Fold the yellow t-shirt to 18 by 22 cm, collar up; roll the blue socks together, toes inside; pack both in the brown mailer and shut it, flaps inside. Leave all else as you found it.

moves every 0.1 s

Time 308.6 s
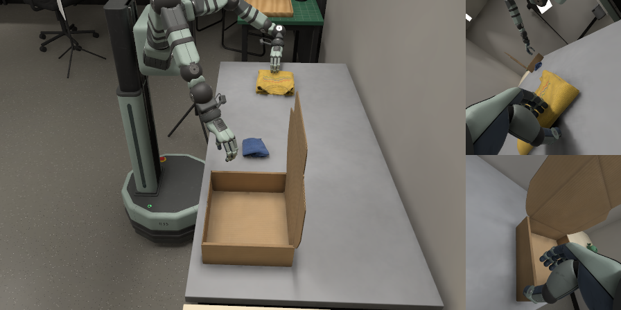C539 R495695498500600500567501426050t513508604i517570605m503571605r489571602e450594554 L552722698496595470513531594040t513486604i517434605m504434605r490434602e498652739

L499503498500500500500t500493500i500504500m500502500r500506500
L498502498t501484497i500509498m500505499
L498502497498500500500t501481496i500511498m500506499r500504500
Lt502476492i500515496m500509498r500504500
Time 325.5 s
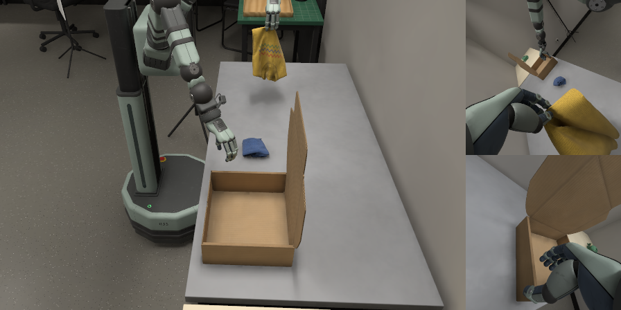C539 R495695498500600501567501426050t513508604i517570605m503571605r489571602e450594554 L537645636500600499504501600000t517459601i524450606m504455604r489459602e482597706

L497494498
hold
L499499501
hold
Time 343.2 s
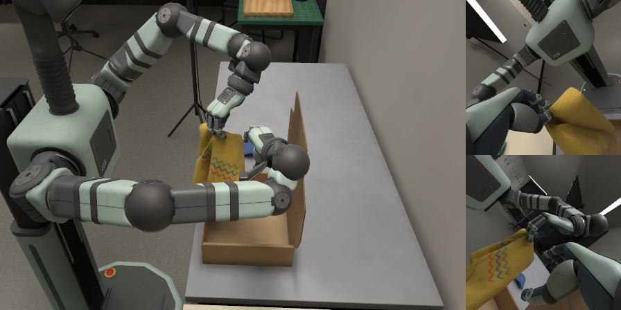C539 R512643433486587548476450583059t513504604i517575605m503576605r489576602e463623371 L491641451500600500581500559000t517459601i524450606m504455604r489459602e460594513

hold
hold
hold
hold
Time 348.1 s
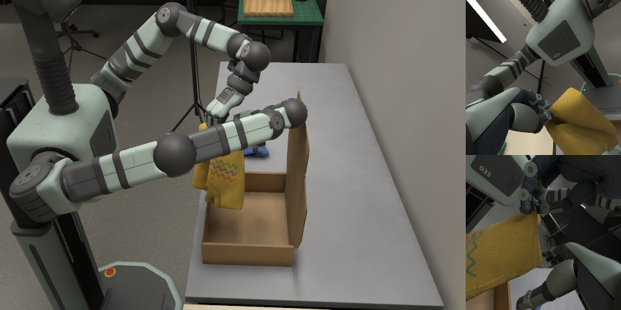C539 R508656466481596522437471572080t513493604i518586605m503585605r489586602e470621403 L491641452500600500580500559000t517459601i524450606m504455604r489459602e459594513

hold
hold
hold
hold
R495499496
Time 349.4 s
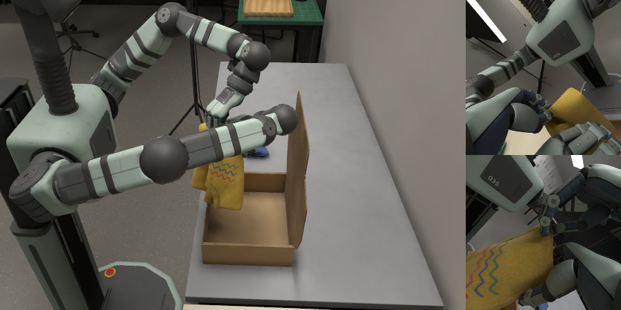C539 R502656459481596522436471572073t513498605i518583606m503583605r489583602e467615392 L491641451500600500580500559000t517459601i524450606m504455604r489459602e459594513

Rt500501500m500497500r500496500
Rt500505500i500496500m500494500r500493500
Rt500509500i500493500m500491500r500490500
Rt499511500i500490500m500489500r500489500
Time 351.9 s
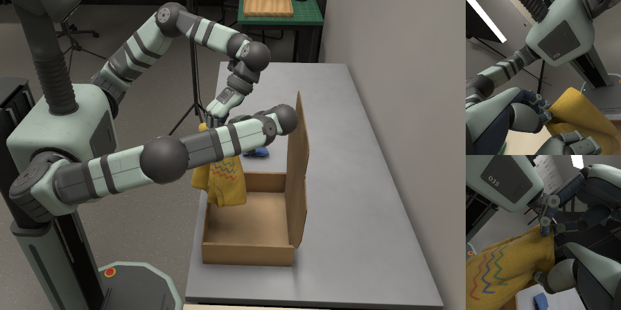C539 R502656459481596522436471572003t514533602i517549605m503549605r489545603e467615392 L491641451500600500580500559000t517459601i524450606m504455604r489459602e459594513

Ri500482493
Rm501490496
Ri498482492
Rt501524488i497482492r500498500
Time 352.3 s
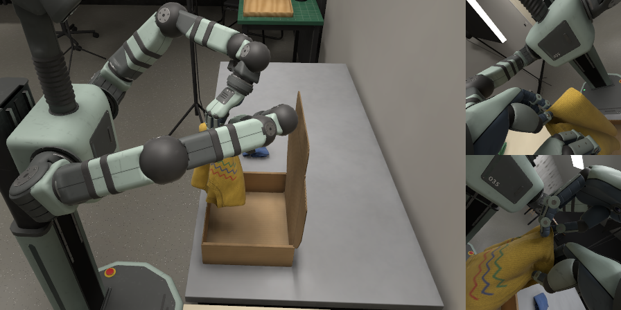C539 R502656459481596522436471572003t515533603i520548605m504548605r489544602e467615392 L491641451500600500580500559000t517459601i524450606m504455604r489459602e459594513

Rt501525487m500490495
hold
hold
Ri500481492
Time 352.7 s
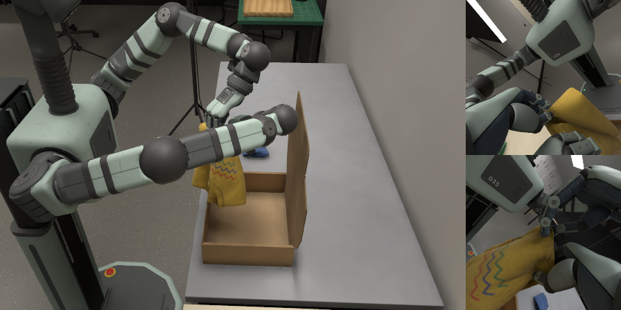C539 R502656459481596522436471572002t514533603i516549605m502548605r489543602e467615392 L491641451500600500580500559000t517459601i524450606m504455604r489459602e459594513

hold
hold
Rt503525487m502490495r501499500
hold
hold
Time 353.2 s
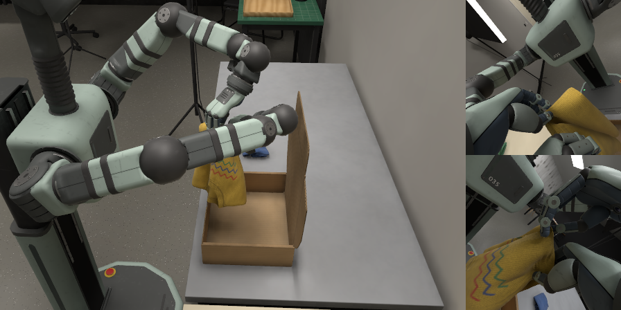C539 R502656459481596522436471572002t513533603i515548606m504548605r490542603e467615392 L491641451500600500580500559000t517459601i524450606m504455604r489459602e459594513

hold
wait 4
R501498497501503500500 L501499498499497500500
R504497495501507500500 L502499496499494500500
R506496493500508500500 L503499495500491500500
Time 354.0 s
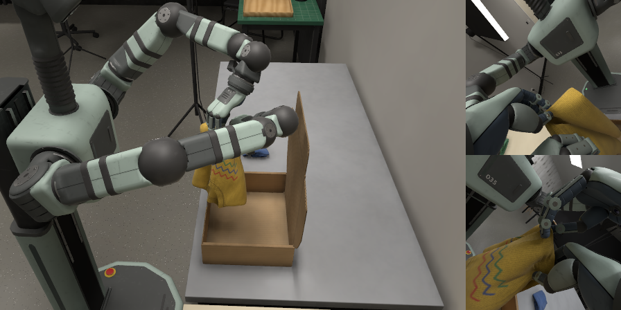C539 R503655458482596523440470574002t513533603i515548606m504548605r490542603e466615390 L492641451500600499578501563000t517459601i524450606m504455604r489459602e459594514

R508496492499509500500 L504500495500490500500
R508496492499510500500 L504500495500489500500
R509496491500510500500 L505499494500488500500
R510495490500511500500 L506499493500487499500
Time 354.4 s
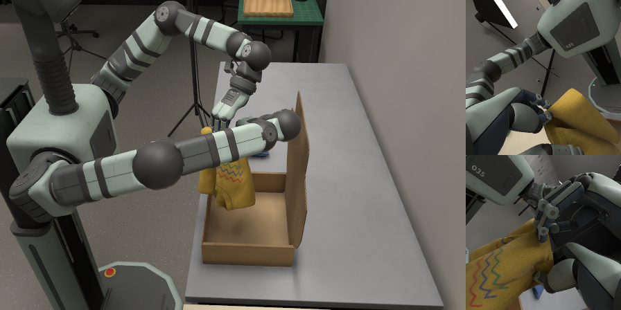C539 R507654454485596525451471582002t513533603i515548606m504548605r490542603e465614386 L494641448500600499566501575000t517459601i524450606m504455604r489459602e459593514

R510495489499512499500 L506499493500486499500
R510494488499512499500 L506499493500486500500
R510494488500512500500 L506499493500486500500
R511495488500513500500 L506500493500486500500
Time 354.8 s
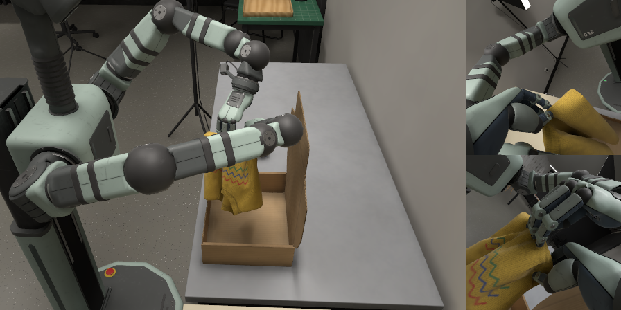C539 R512652449490596527467472590002t513533603i515548606m504548605r490542603e463612381 L498641445500600499549501587000t517459601i524450606m504455604r489459602e457592513

R511495488499513500500 L506500493500485500500t500480488
R510495488499512500500 L506499493500486500500
R510495488499512499500 L506499493500486500500e500500499
R509495488499512499500 L506499493500487500500
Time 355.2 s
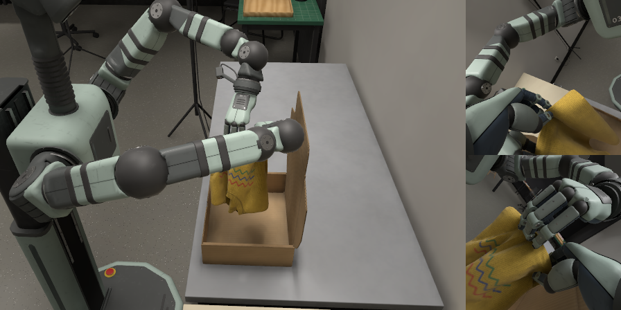C539 R517650445495596527482472594002t513533603i515548606m504548605r490542603e460609377 L501641442500600499532501595000t517459601i524450606m504455604r489459602e455590513

R508495488499511500500 L505499494500488500500
R508495489500510500500 L505499495500488499500m500507497
R507496490500509500500 L504499495500489499500
R505496491499508500500 L503499496500491500500
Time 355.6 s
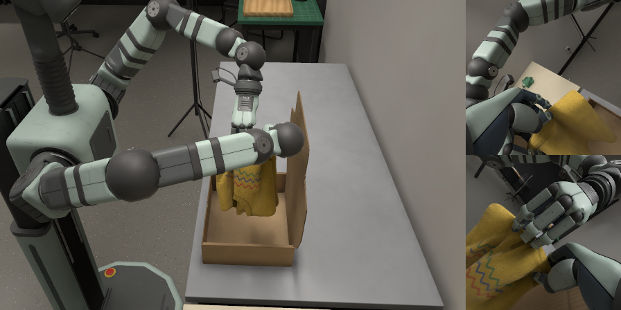C539 R521648439499596527498473596002t513533603i515548606m504548605r490542603e458608373 L504641439500600499513501599000t517459601i524450606m503456604r489459602e454589512

R504496493499506500500 L503499497500493500500
R502497497500503500500 L501499499500496500500
hold
hold
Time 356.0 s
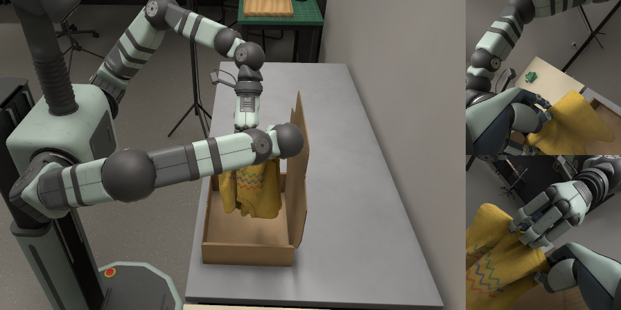C539 R523647437501596526505474596003t513533603i515548606m504548605r490542603e457607373 L505640438500600499505501600000t517459601i524450606m503456604r489459602e454588512

hold
hold
hold
hold
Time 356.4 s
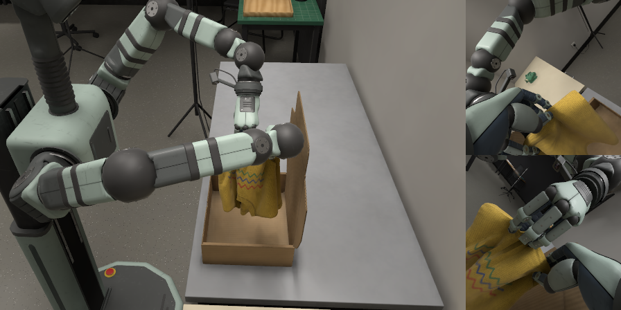C539 R523647437501596526504474596003t513533603i515548606m504548605r490542603e457607373 L505640438500600499505501600000t517459601i524450606m503456604r489459602e454588512

hold
hold
hold
hold
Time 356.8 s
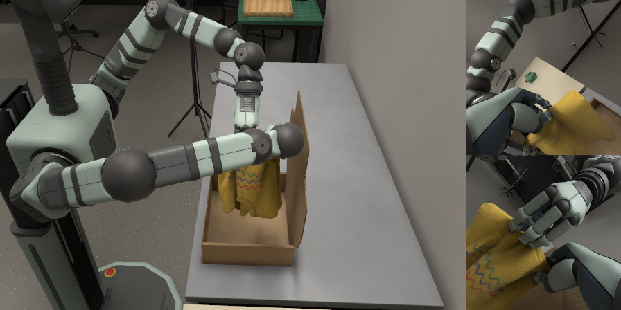C539 R523647437501596526504474596003t513533603i515548606m504548605r490542603e457607373 L505640438500600499505501600000t517459601i524450606m503456604r489459602e454588512

hold
hold
hold
hold
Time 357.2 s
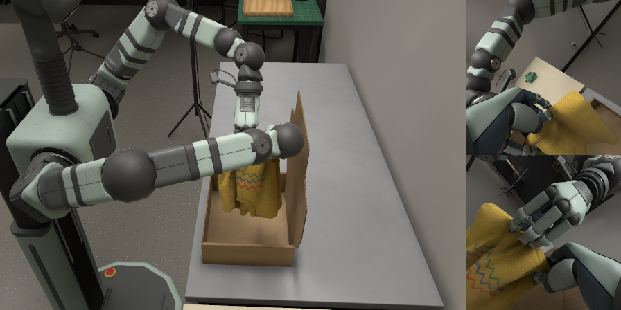C539 R523647437501596526504474596003t513533603i515548606m504548605r490542603e457607373 L505640438500600499505501600000t517459601i524450606m503456604r489459602e454588512

hold
hold
hold
R499500496 L498500497
R499500492 L498500493
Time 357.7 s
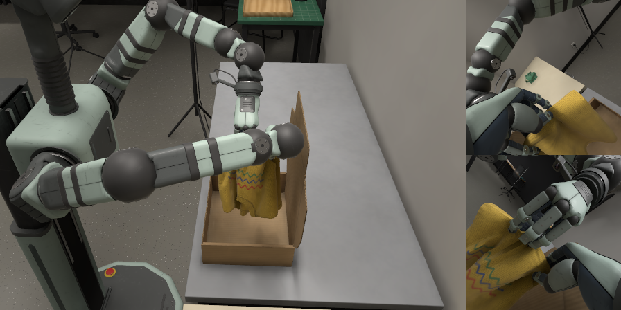C539 R523648436501596526504474596003t513533603i515548606m504548605r490542603e457607372 L505641437500600499505501600000t517459601i524450606m503456604r489459602e454589511

R498499489500501500500 L499499489
R498499487 L499499487
R499500485 L498500485
R499499483 L499501483
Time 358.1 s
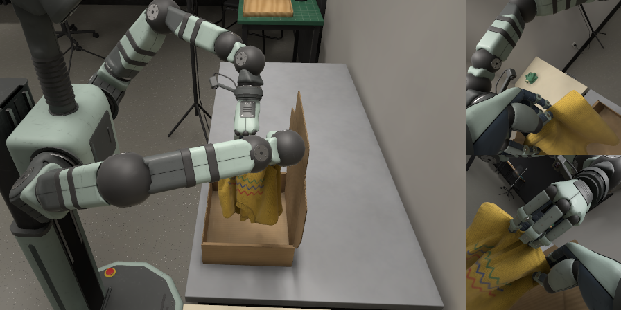C539 R523648430501596526505474596003t513533603i515548606m504548605r490542603e455607370 L504641432500600499505501600000t517459601i524450606m503456604r489459602e455589507

R499499482 L499501482
R498500480 L498501481501499500500
R498500479 L499502479
R498499478499500500500 L499502477
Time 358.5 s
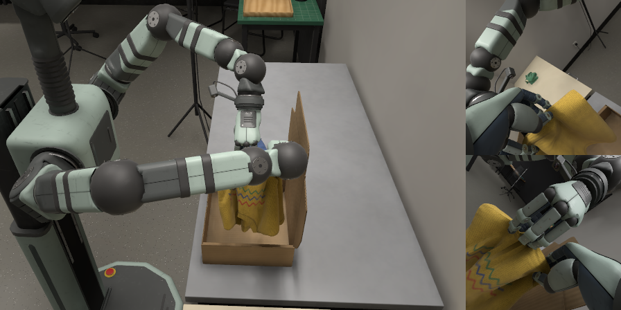C539 R523648422501596527505473596003t513533603i515548606m504548605r490542603e453608366 L505642423500600500504500600000t517459601i524450606m503456604r489459602e457591500

R499500476 L498502477
R498501475 L498503476
R498502473 L498504473
R498502470 L498504470
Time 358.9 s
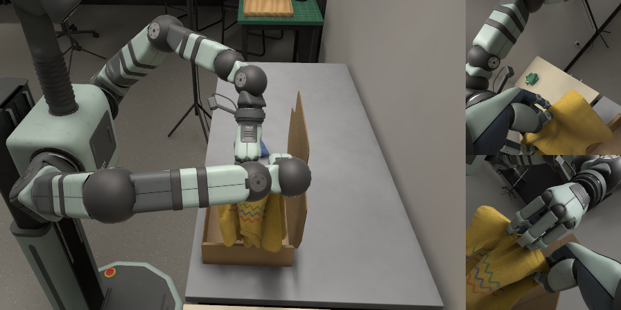C539 R523648410501597526505474596003t513533603i515548606m504548605r490542603e451609362 L504643411500600500504500600000t517459601i524450606m503456604r489459602e458596490

R497504470 L497505470
R497506473 L497507473
R497509482 L498509482
R498511491 L498511492
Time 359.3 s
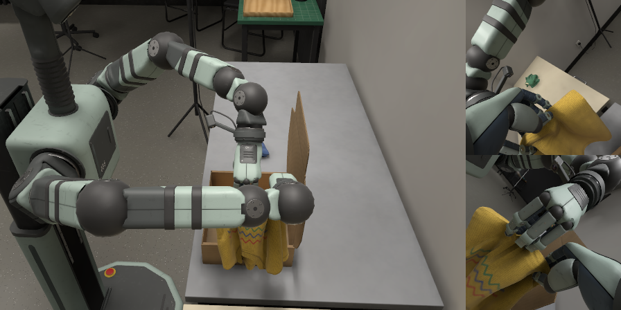C539 R522652398501596526505474596003t513533603i515548606m504548605r490542603e450611358 L504646399500600501504499600000t517459601i524450606m503456604r489459602e459601480

R498517498 L498517499
R498523502 L498524502
R498525502 L499525502
R499523501 L499523502
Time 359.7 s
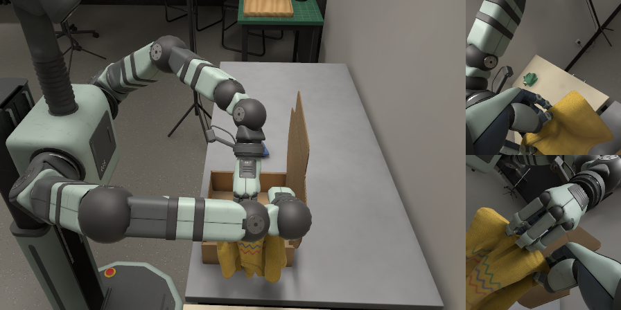C539 R522661397501597526505474596003t513533603i515548606m504548605r490542603e450614357 L504656399500600500504500600000t517459601i524450606m503456604r489459602e461603480

R499518504 L499518505501500500500
R499513509 L498513509
R498509515 L498510514501500500500
R499507518500500499500 L499508518501500499500
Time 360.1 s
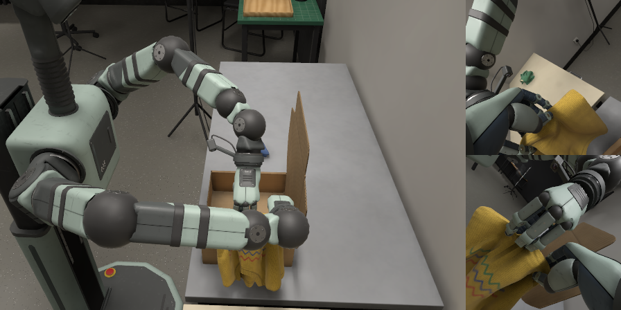C539 R523668400501597526505474596003t513533603i515548606m504548605r490542603e452616357 L504663401500600502504498600000t517459601i524450606m503456604r489459602e462604482

R499506519 L499506519501500500500
R499505518e506506503 L499504518501500500500
R499503515 L499503515
R499501512 L499502512501500500500
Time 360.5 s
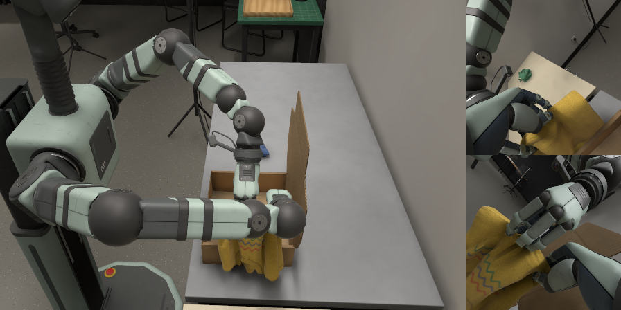C539 R523670408502597526505474596003t513533603i515548606m504548605r490542603e453617358 L504665409500600503504497600000t517459601i524450606m503456604r489459602e462601487

R499500508 L499500508
hold
hold
hold
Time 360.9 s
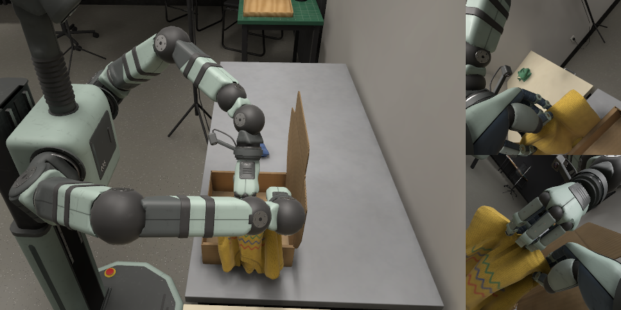C539 R523671409502597526505474596003t513533603i515548606m504548605r490542603e454617359 L504666411500600504504496600000t517459601i524450606m503456604r489459602e462600488

hold
hold
R499498502
hold
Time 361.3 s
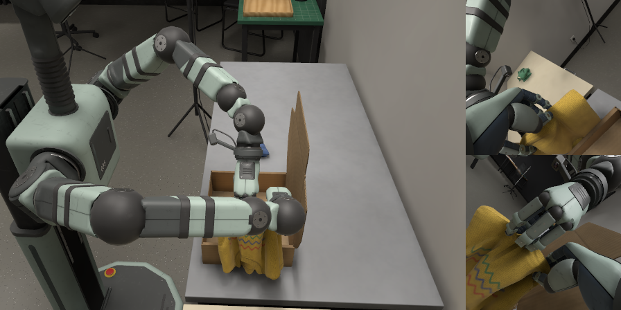C539 R523671409502597526505474596003t513533603i515548606m504548605r490542603e454617359 L504666410500600504504496600000t517459601i524450606m503456604r489459602e462600488

hold
hold
hold
hold
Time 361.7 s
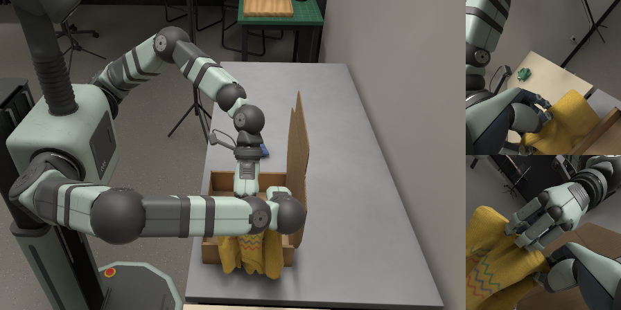C539 R523670409502597526505474596003t513533603i515548606m504548605r490542603e454617359 L504666410500600504504496600000t517459601i524450606m503456604r489459602e462600488

hold
hold
hold
hold
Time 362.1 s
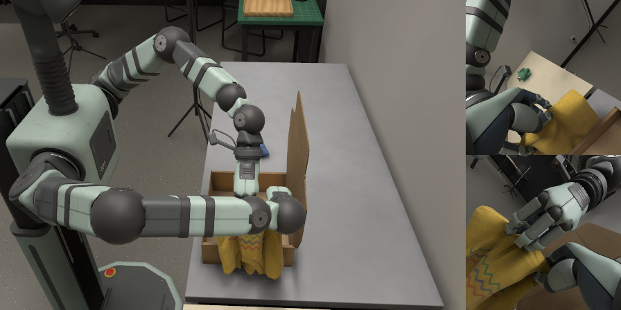C539 R523670409502597526505474596003t513533603i515548606m504548605r490542603e454617359 L504666410500600504504496600000t517459601i524450606m503456604r489459602e462600488

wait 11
R499500503 L499499504
R499500506 L499500506e504503504
R499500508 L499500508e503502505
R499500509 L499500509501500500500e502501505
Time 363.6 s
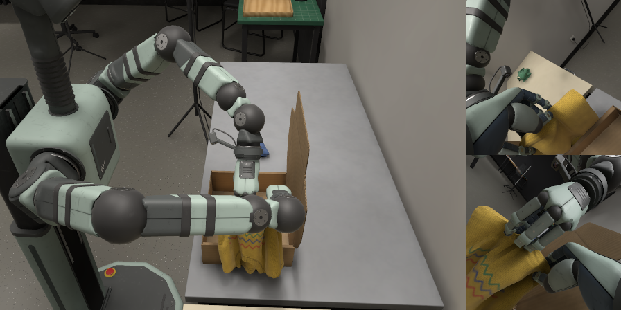C539 R523671411502597526505474596003t513533603i515548606m504548605r490542603e454617360 L504666412500600504504496600000t517459601i524450606m503456604r489459602e462600489

R499500510 L499500510e502500504
R499500510 L499501511
R499501511 L499501512
R499501512 L499501513501501500500
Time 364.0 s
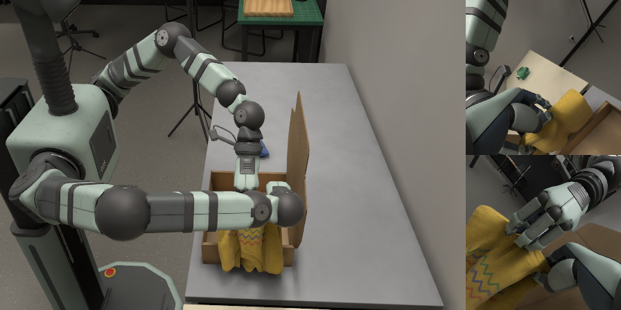C539 R523671414502597526505474596003t513533603i515548606m504548605r490542603e455617361 L504666416500600505504495600000t517459601i524450606m503456604r489459602e462599492

R499501512 L499502514
R499502513 L499502514501500500500
R499503514 L499502514501500499500
R499503514 L499504515
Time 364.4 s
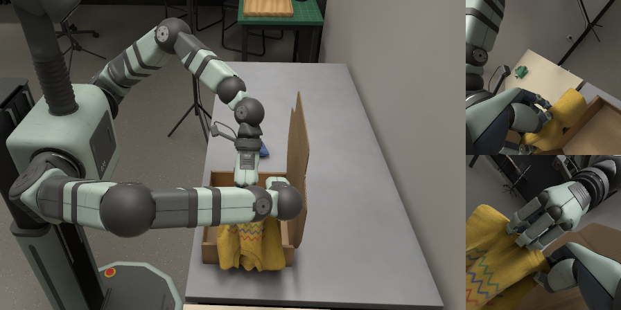C539 R524673420501597526505474596003t513533603i515548606m504548605r490542603e457617363 L505668422500600506505494600000t517459601i524450606m503456604r489459602e461597495

R499503514 L500504515501500500500
R499504514 L500504515
R499505514 L499505516501500500500
R499505515 L499505516502500500500
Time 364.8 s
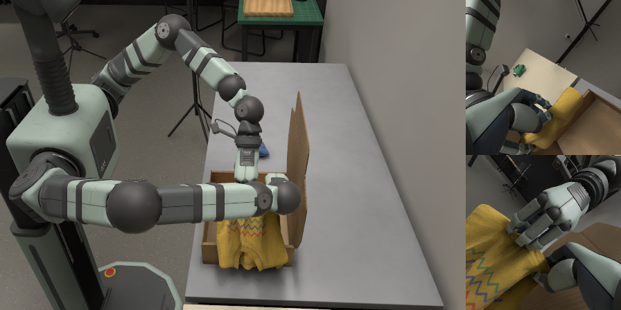C539 R524675426501597526505474596003t513533603i515548606m504548605r490542603e459618365 L505670428500600508505492600000t517459601i524450606m503456604r489459602e461597499

R499505515 L499505516502500500500
R499506515 L499507516502500500500
R499508515501500500500 L499509516502500500500
R500509514 L499510516503500500500
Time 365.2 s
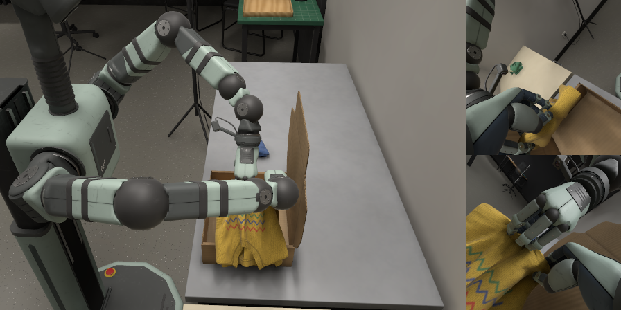C539 R524678432502596526505474596003t513533603i515548606m504548605r490542603e461619368 L505673435500599511505489599000t517459601i524450606m503456604r489459602e461596501

R500510513 L500511515503500500500
R499510514 L499511515502500500500
R499510514501500500500 L499512515502500499500
R499511514 L499512515503500499500
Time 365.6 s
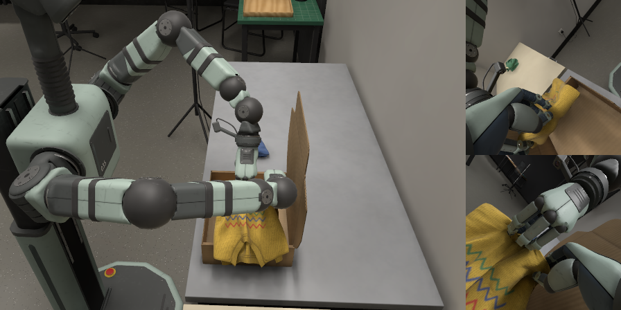C539 R524683438501596527505473596003t513533603i515548606m504548605r490542603e463622371 L506678441501599515505485599000t517459601i524450606m503456604r489459602e461596503

R499512512 L499513514503500500500
R499512511 L499513513503500500500
R499512511501500500500 L499514512503500500500
R499512511 L499514511
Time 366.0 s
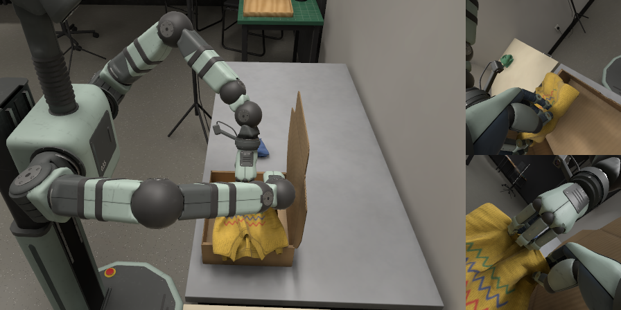C539 R525688443501596528505472596003t513533603i515548606m504548605r490542603e466625374 L506684447501598519505481598000t517459601i524450606m503456604r489459602e462597503

R499513509501500500500 L499514511502500500500
R499513509 L499515511503500500500
R499514509501500500500 L499515510503500500500
R499513508 L499514510503500499500
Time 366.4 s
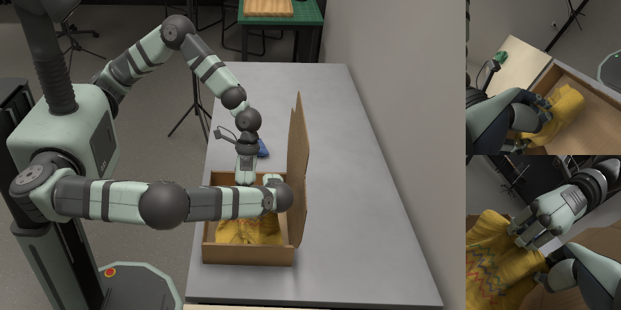C539 R525694447501596529504471596002t513533603i515548606m504548605r490542603e468630377 L506691452501597523505477597000t517459601i524450606m503456604r489459602e463599503

R499513509501500500500 L499514509503500499500
R499512509502500499500 L499514509502500500500
R499512509 L499513510502500500500
R499512508501501500500 L499512510502500500500
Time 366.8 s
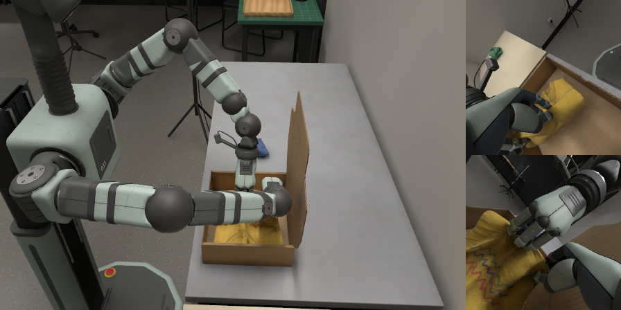C539 R525700451501595531504469595002t513533603i515548606m504548605r490542603e469634379 L507697456501597526505474596000t517459601i524450606m503456604r489459602e465601502

R499511509 L499511509502500500500
R499510509501500500500 L499511509502500500500
R499509508 L498511509502500500500
R499509507501500500500 L498510508
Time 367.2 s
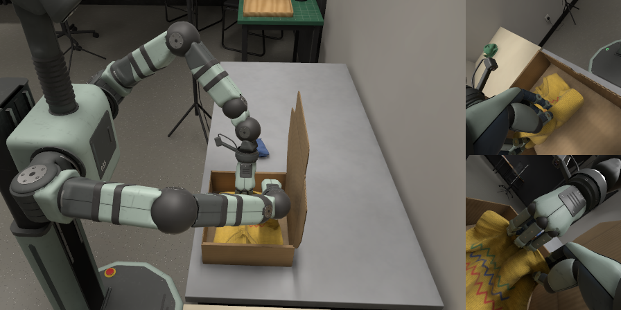C539 R525705454501595532505468595002t513533603i515548606m504548605r490542603e470638382 L507702459501596529505471596000t517459601i524450606m503456604r489459602e466603502

R499509507 L499509508501500499500
R499508507 L499509508502500499500
R499507506501500500500 L499508507
R499506506 L499507506501500500500
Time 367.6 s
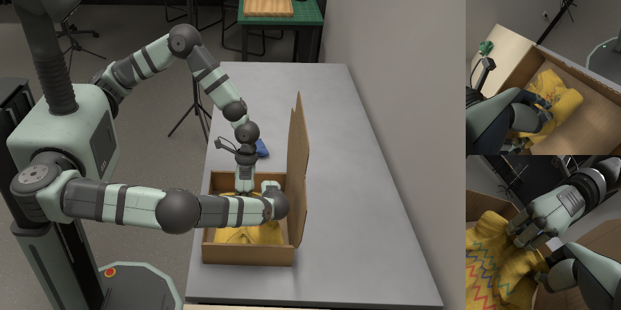C539 R525709457501594533505467594002t513533603i515548606m504548605r490542603e471642384 L507706462502595531505469595000t517459601i524450606m503456604r489459602e467604502

R499506505 L499506505501500500500
R499505505 L499505505
R499504504501500499500 L499505504501500500500
R499503503 L499504504
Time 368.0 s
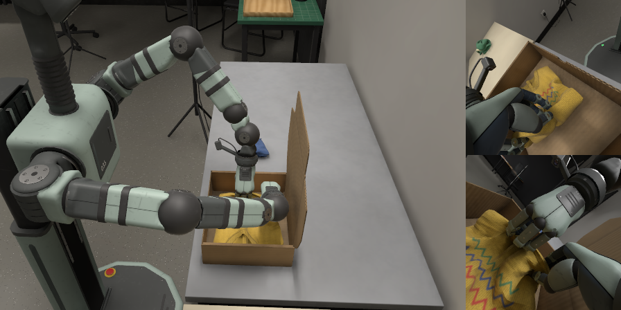C539 R525712460501594534505466594002t513533603i515548606m504548605r490542603e472644386 L507709465502595532505468595000t517459601i524450606m503456604r489458602e468606502

hold
hold
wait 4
R499499499
hold
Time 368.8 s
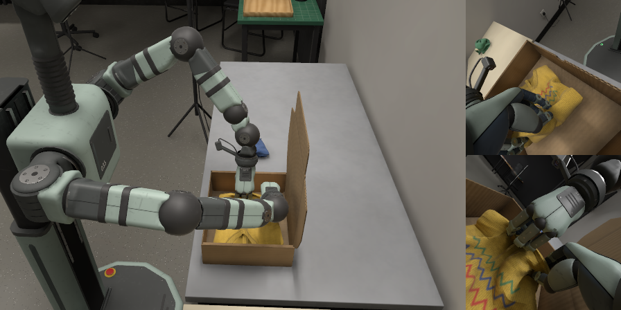C539 R525712460502594534504466594002t513533603i515548606m504548605r490542603e472645386 L507710465502595532505468595000t517459601i524450606m503456604r489458602e468606502

hold
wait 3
L499500501
R499501502 L499501503501499500500
R499502505501500500500 L499502505
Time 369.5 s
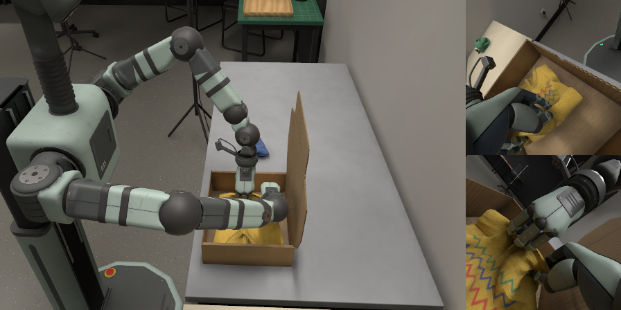C539 R525713460502594534504466594002t513533603i515548606m504548605r490542603e472645386 L507710466502594533505467594000t517459601i524450606m503456604r489458602e468606502

R499503508 L498503507501500500500
R499503509502500500500 L499504509501500500500
R499505510503500500500 L499505511502500500500
R499506510 L499506511e504506505
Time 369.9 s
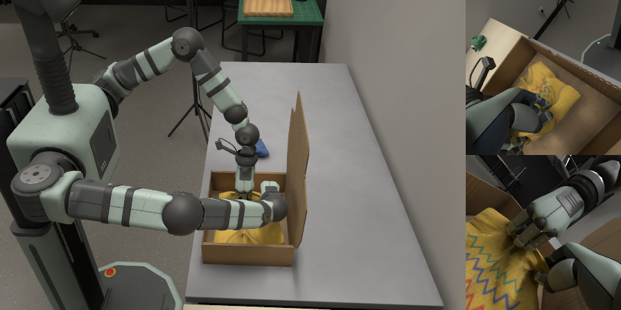C539 R526715465501593537504463593002t513533603i515548606m504548605r490542603e472648389 L507712470502594535505465594000t517459601i524450606m503456604r489458603e469607502

R499506510503500500500 L499507511502499500500
R499507510503501500500 L499508511
R499508510503501499500 L498509510501500500500
R499508509503500499500 L498509510501500500500
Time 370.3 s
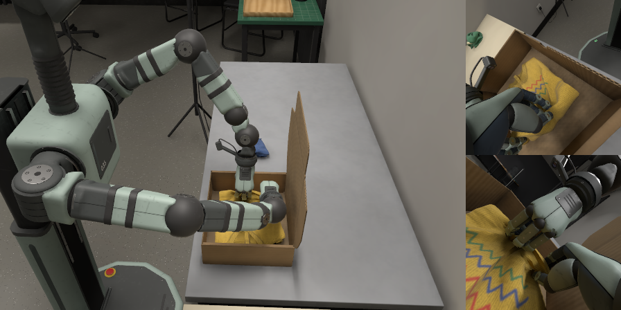C539 R526719469502591541505459591002t513533603i515549606m504548605r490542603e472653392 L507716475501593537504463593000t517459601i524450606m503456604r489458603e470609504

R499507507503500500500 L499508508501500499500
R499506506503500500500 L499507507501500499500
R499505504503500500500 L499506506501500500500
R499504503 L499505504
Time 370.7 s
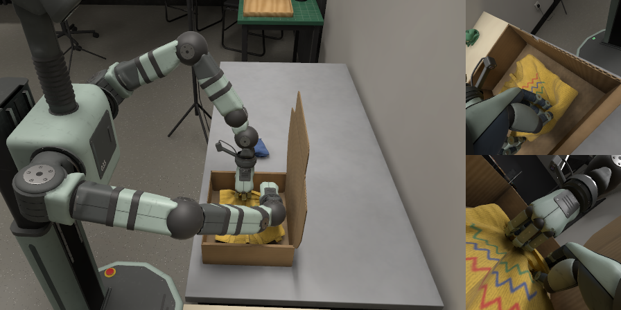C539 R526722472502589545505455589002t513533603i515549606m504548605r490542603e472658395 L507719478502593538504462593000t517459601i524450606m503456604r489458603e471610505

L499503502
hold
hold
R499500500
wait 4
Rt502518492i502485494m500493497r500501500 Lt499487493i493516494m501504498r500499500
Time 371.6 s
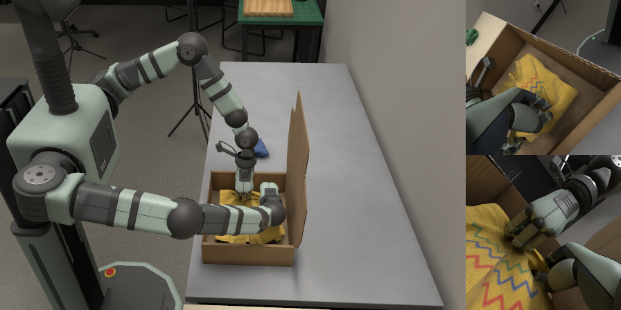C539 R526722472502589545504455589002t513533603i515549606m504548605r490542603e472659396 L507720478502593538504462593000t517459601i524450606m503456604r489458603e471611505

Rt500505499i502495498m499499499r500506500 Lt497500500i494508497m500498500r500495500
Rt499495502i502502500m499503500r500506499 Lt497511503i495501499m500495501r500493500
Rt499494502i500503500m499503500r500508499 Lt497512503i497501499m500495501r500493499
Rt499493501i500502499m500503499 Lt498511502m500496500
